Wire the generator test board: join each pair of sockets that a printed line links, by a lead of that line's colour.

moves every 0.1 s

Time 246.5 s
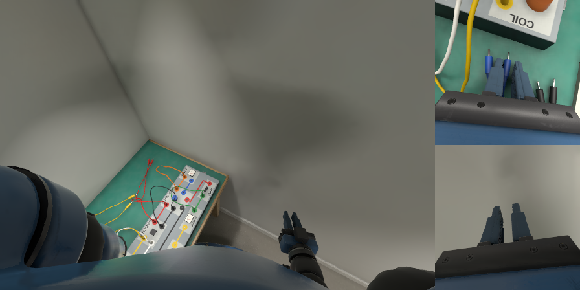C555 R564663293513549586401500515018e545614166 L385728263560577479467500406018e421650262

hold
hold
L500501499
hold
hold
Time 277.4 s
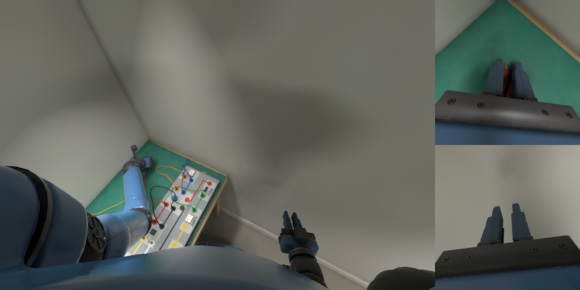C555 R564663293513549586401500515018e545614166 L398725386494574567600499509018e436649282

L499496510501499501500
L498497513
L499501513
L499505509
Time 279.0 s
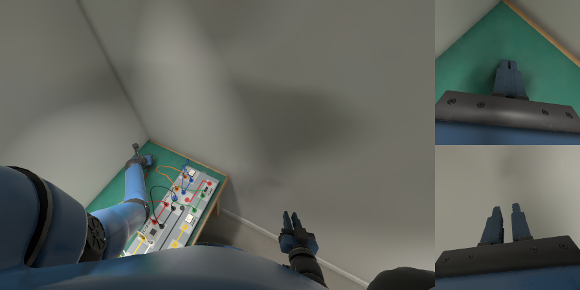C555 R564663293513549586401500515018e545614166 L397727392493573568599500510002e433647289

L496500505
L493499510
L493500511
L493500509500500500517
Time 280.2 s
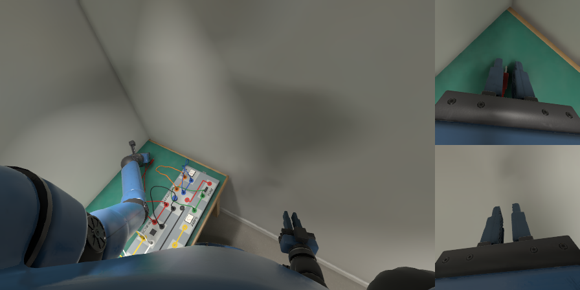C555 R564663293513549586401500515018e545614166 L394724392493574567599500510019e433647289

L503492473496500500500
L502493475496500499500
L501496485
L500499496499500500500
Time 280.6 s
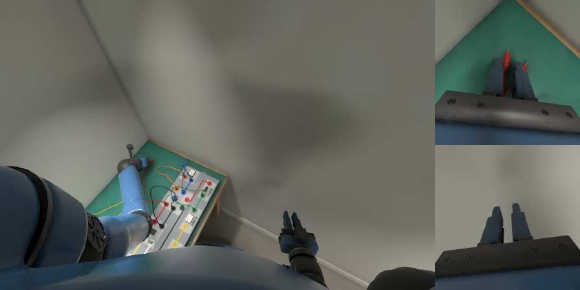C555 R564663293513549586401500515018e545614166 L395721383493578563599500510019e436650280

hold
hold
hold
hold
L501506505503500500500
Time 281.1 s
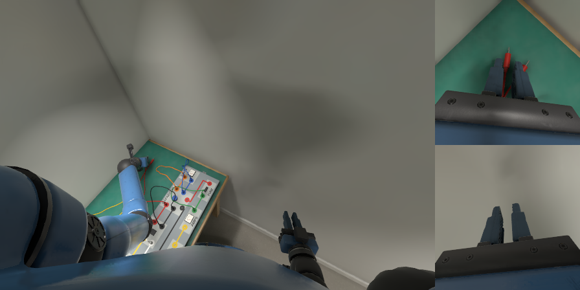C555 R564663293513549586401500515018e545614166 L395721383493578563599500510019e437650280

L501513510506501500500
L500514511505501500500
L498511509503500500500
L499508505
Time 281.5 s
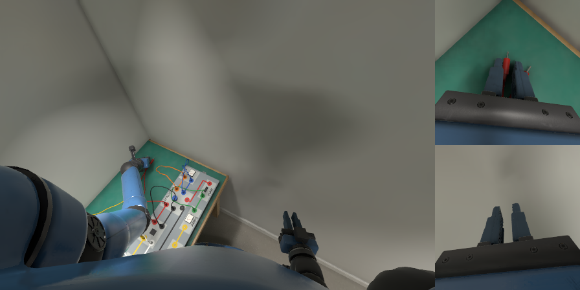C555 R564663293513549586401500515018e545614166 L395726387494573568600500510019e434649284

L500505503
hold
hold
L500501501500500500481
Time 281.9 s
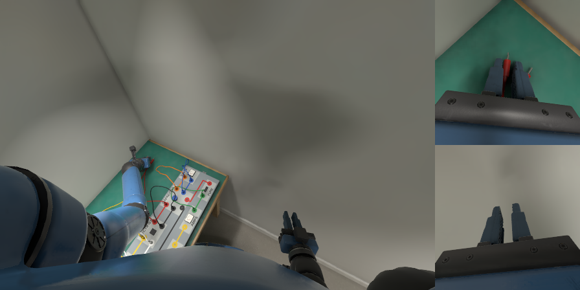C555 R564663293513549586401500515018e545614166 L395727388494573568600500510019e433648286

hold
hold
hold
hold
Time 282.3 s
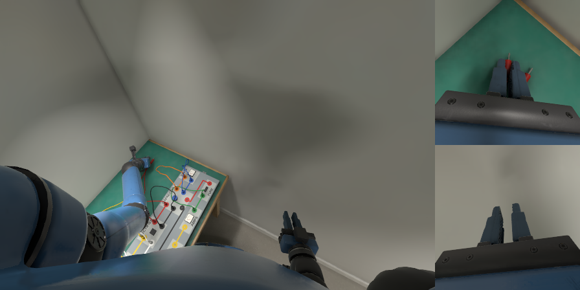C555 R564663293513549586401500515018e545614166 L395727388494573568600500510011e433648286

hold
hold
hold
L500490498498501500500
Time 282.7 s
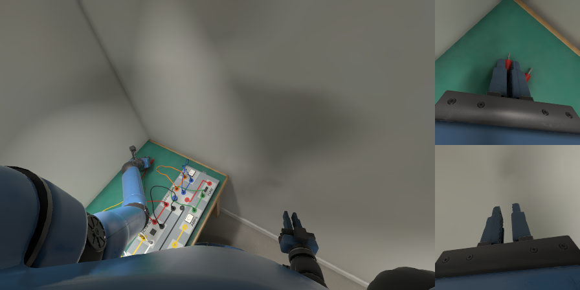C555 R564663293513549586401500515018e545614166 L395727388494573568600500509010e433648286

L499479496496502499500
L494474494492506499500
L490475490488510500500
L490476487487512501500
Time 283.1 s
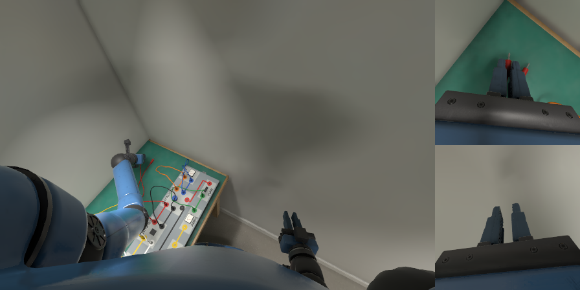C555 R564663293513549586401500515018e545614166 L392716384501582557600500499010e433648284

L494478484487513503500
L497478483488513505500
L500478481488514507500
L503478479489514508500
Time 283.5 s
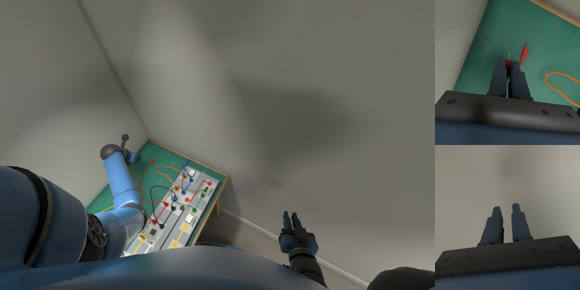C555 R564663293513549586401500515018e545614166 L391707376503591541597507478010e432648284

L505479479490513509500
L506482479490513510500
L507484479491513511500
L507485479491513511500
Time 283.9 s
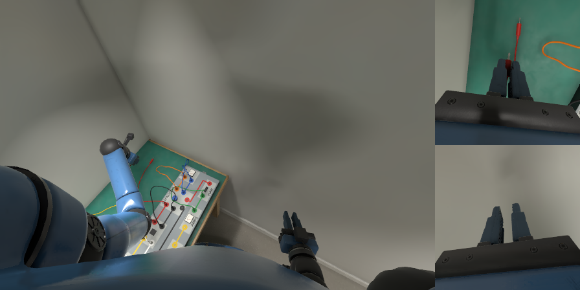C555 R564663293513549586401500515018e545614166 L394699366495596528589517458010e436650281

L508487479491513511500
L510487480492513511500
L512488480492513512500
L513489480492513512500
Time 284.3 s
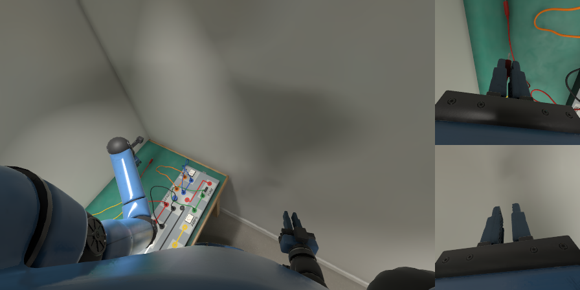C555 R564663293513549586401500515018e545614166 L399693357482597518575525439010e441652276

L513490481492513511500
L514491481492513511500
L516491481492513511500
L517492482492513511500
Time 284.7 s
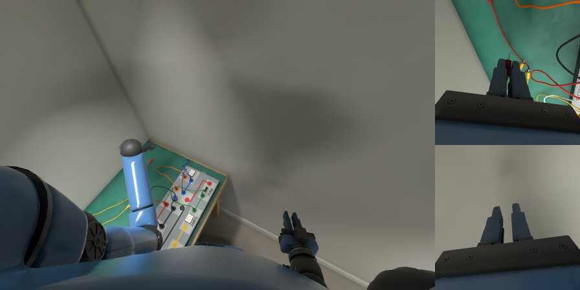C555 R564663293513549586401500515018e545614166 L405689349469594512556528422010e446653269

L518493482492512511500
L519493482492512511500
L521494482492513511500
L522495483492513511500
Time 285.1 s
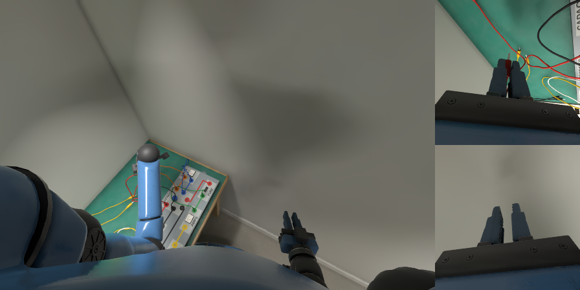C555 R564663293513549586401500515018e545614166 L414686341455589508535526410010e449654261

L523497484491513511500
L525499485491513511500
L528502485491513510500
L530504486492513510500
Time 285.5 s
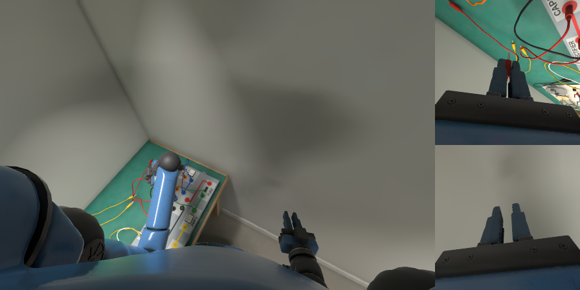C555 R564663293513549586401500515018e545614166 L426686334442581507512517402010e449654253

L531506488492513510500
L533509489492513510500
L536512490492513510500
L540515490492513509500
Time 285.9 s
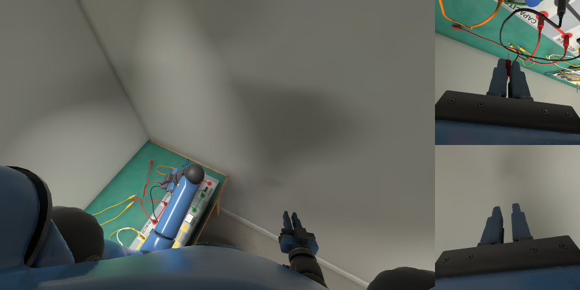C555 R564663293513549586401500515018e545614166 L442690330431572511490505401010e447654251

L542519489493512508500
L541526490496510505500
L538531490499507502500
L530532492500504499500
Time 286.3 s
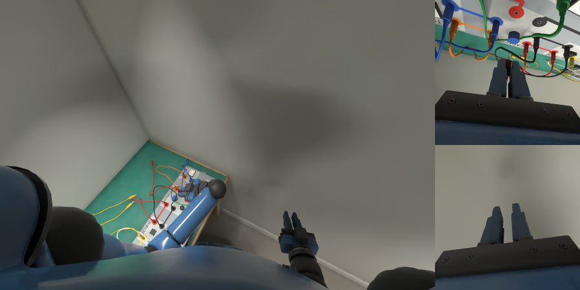C555 R564663293513549586401500515018e545614166 L457700325427567517477499403010e448654255

L521530494501502498500
L511526496
L504520499
L501511500
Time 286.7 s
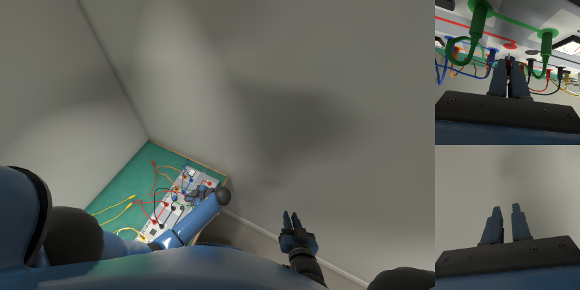C555 R564663293513549586401500515018e545614166 L463712324429568519475500403010e450654257

hold
hold
hold
hold
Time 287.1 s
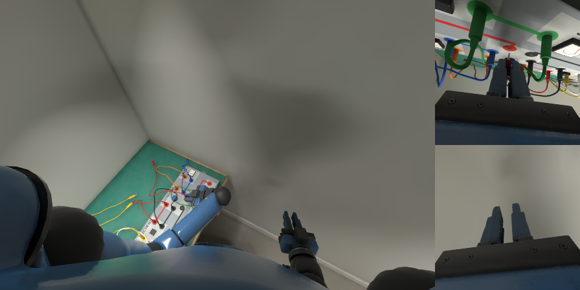C555 R564663293513549586401500515018e545614166 L463712324429568519475500403010e450654257

hold
L500502500
L500505500500501500500
L501505500
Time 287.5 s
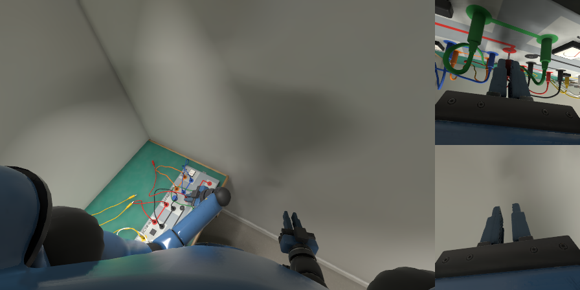C555 R564663293513549586401500515018e545614166 L463714324429568519474500403010e450654257

L500505500
L500505500
L500504500
hold
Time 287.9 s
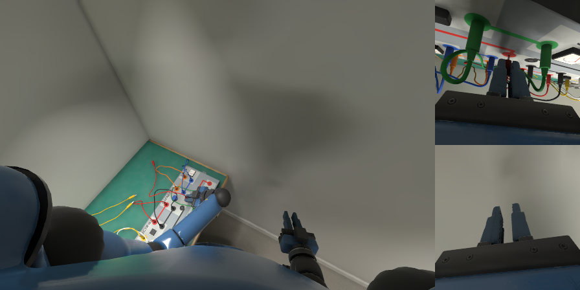C555 R564663293513549586401500515018e545614166 L463715324429567519474500403010e451654258

hold
L500506500499500499500
L500511500
L500511500499500497500
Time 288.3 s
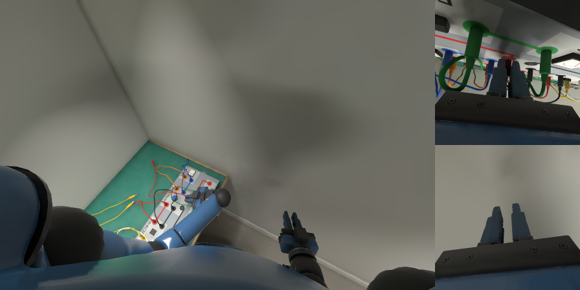C555 R564663293513549586401500515018e545614166 L463717324429567519474500403010e451654259

L499510500499500496500
L500508500499500498500
L500507500499500500500
L500504500
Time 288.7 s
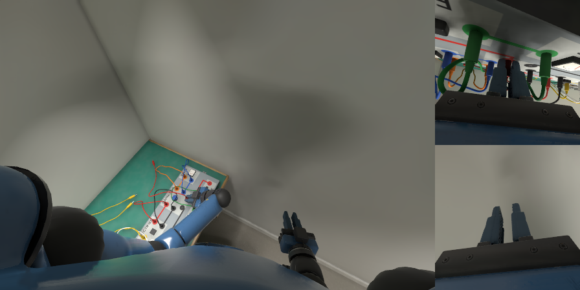C555 R564663294513549586401500515018e545614167 L463718325428567519474501403010e452654259

L500500500499500499500
L500499499
hold
hold
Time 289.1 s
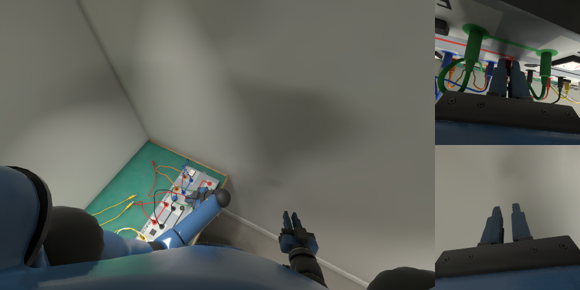C555 R564663293513549586401500515018e545614166 L463718323429568519474500403010e451654258

hold
L500499500500500500512
hold
hold
hold
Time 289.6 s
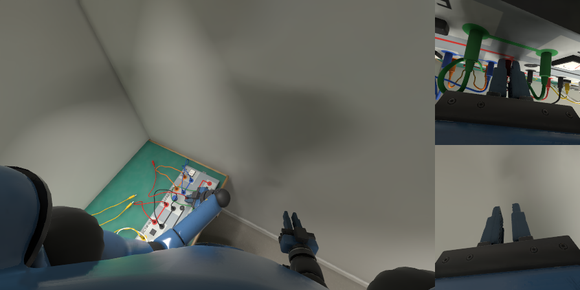C555 R564663293513549586401500515018e545614166 L463718324429568519474500403016e451654258

hold
hold
L504495499
L510484497
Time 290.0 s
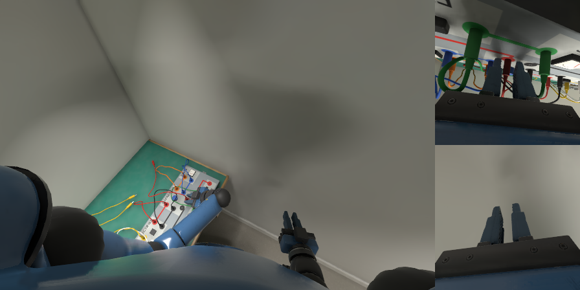C555 R564663293513549586401500515018e545614166 L463717324429568519474500403022e451654258

L510473500502499499500
L503464508505496496500
L496464516509492494500
L490470521512490493500
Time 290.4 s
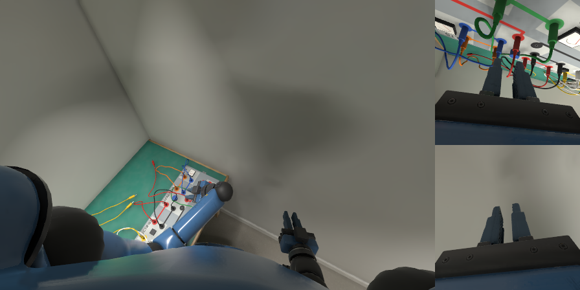C555 R564663293513549586401500515018e545614166 L465703327432570520481509402022e450654258

L487477524513490492500
L487482524513490491500
L487485524512490492500
L487486524512489492500
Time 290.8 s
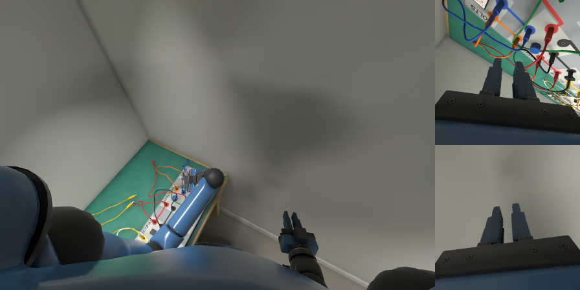C555 R564663293513549586401500515018e545614166 L460694337438575524498529404022e450654258

L486488523513489492500
L486489523513489491500
L485490524512489491500
L485490524512489491500
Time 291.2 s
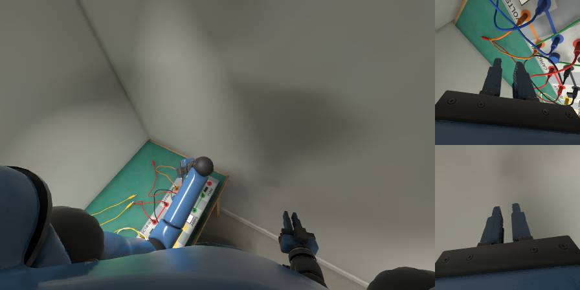C555 R564663293513549586401500515018e545614166 L453689348444578528520545413022e451654260

L485492523511490491500
L485492523511489491500
L484493523511489491500
L483494522511489491500
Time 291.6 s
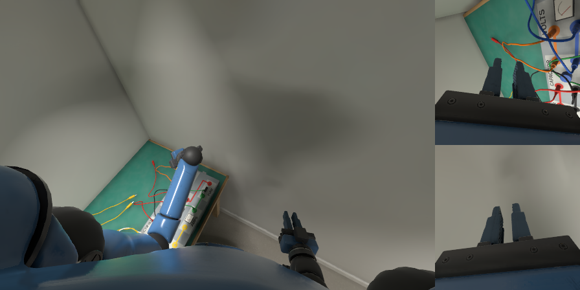C555 R564663293513549586401500515018e545614166 L446686358450581532541554427022e452654264

L483496522511489490500
L483497522511489490500
L482499521510488490500
L482501520510488490500
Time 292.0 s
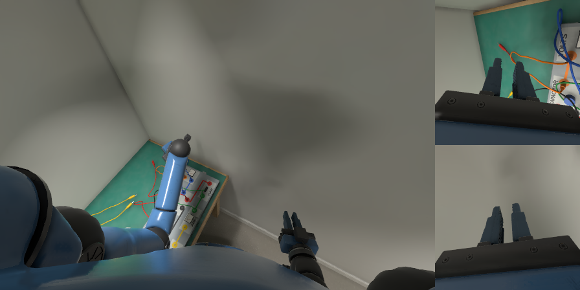C555 R564663293513549586401500515018e545614166 L438685368457582537561557445022e452653269

L481503519510489490500
L480505518510489489500
L480508516509489489500
L480510514509489489500
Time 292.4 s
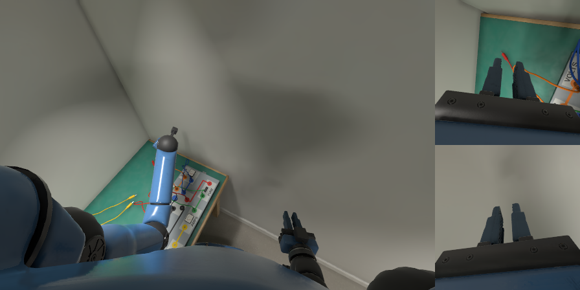C555 R564663293513549586401500515018e545614166 L430687376463583542578552465022e450653272

L480511512509489489500
L480513511509489488500
L480515509509489488500
L481518505509489488500
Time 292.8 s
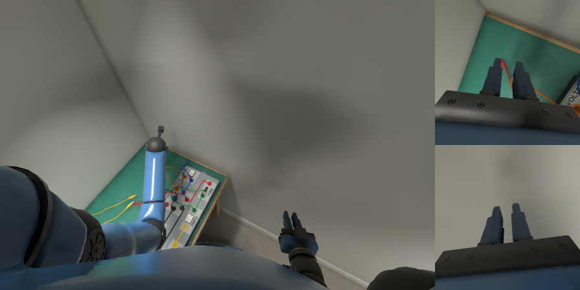C555 R564663293513549586401500515018e545614166 L421693381471583548591540486022e448653274

L483521502509489488500
L484525498508489488500
L485528495508489488500
L486532493508489487500
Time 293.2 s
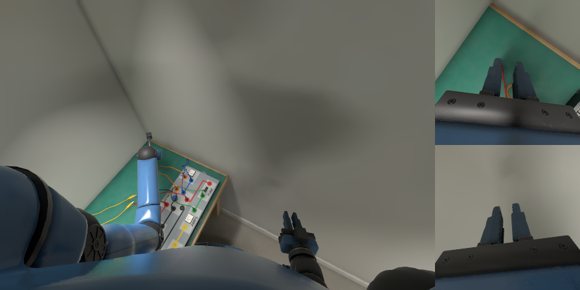C555 R564663293513549586401500515018e545614166 L413704380478581554597522507022e446653271

L488533492507490488500
L490530492507491490500
L491526493506493491500
L493521494504494493500
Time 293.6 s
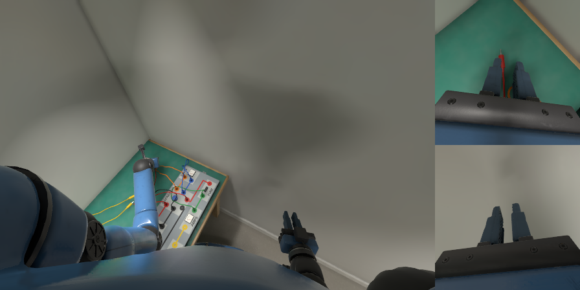C555 R564663293513549586401500515018e545614166 L408718377483579560598504522022e445653269

L496513495503496496500
hold
L500501499
hold
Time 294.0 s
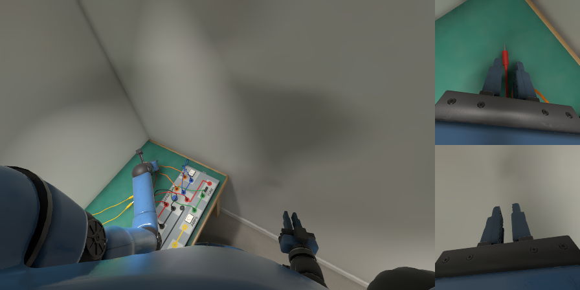C555 R564663293513549586401500515018e545614166 L407721376484578561597500525022e445653268

hold
L497506506502500500500
L495511512503500500500
L496512512503499501500
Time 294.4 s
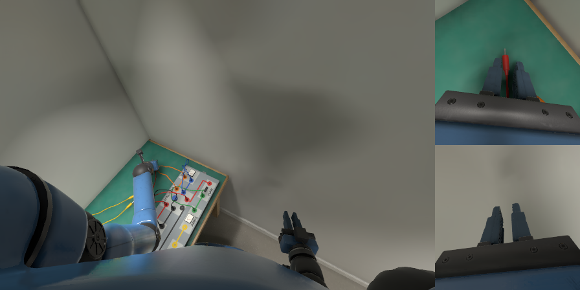C555 R564663293513549586401500515018e545614166 L406724379484576563597500525022e444653271

L497511510
L499508506
L499505503
L500502501
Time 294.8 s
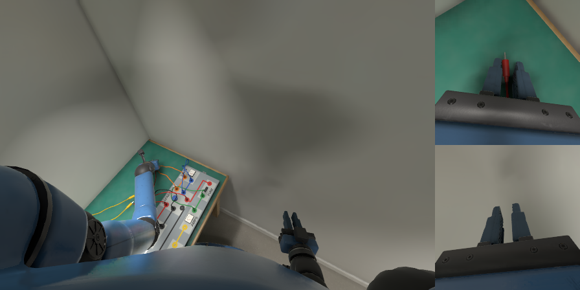C555 R564663293513549586401500515018e545614166 L405728381483575564597500526022e442652275

hold
hold
L500500501500500500478
hold
L500500500
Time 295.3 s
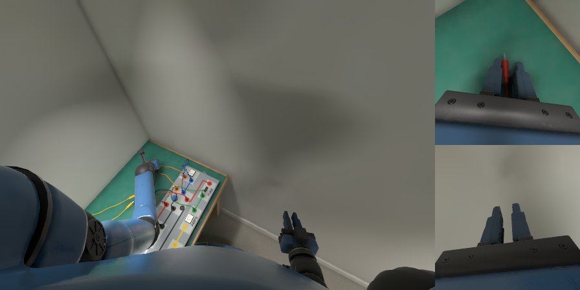C555 R564663293513549586401500515018e545614166 L405728382483575564597500526022e442652276

hold
hold
hold
hold
